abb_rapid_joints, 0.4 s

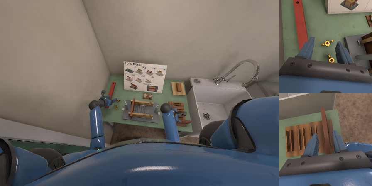R joints 1 -19 120 -41 -106 -87, 278 -359 116, -16 -62 -77, -97 25 0, 40. L joints 9 -2 99 32 -64 132, 551 181 103, 60 -39 -70, -55 -84 1, 60. Torso joints 758. Base. Camera 99 -10 870, 53 -7 -85, -14 -99 0
T_ROB_R: MoveAbsJ [1.1,-19.5,119.7,-40.7,-106.4,-86.6], vmax, fine, tool0;
T_ROB_R: g_MoveTo 40.2;
T_ROB_L: MoveAbsJ [8.9,-2.4,99.3,32.5,-63.7,132.3], vmax, fine, tool0;
T_ROB_L: g_MoveTo 60.3;
Set_torso [758.0];
Set_base [0.0,0.0,0.0];

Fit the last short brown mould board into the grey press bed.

T_ROB_R: MoveAbsJ [1.8,-19.4,119.5,-40.8,-106.2,-86.7], vmax, fine, tool0;
Set_base [-0.2,0.0,0.0];
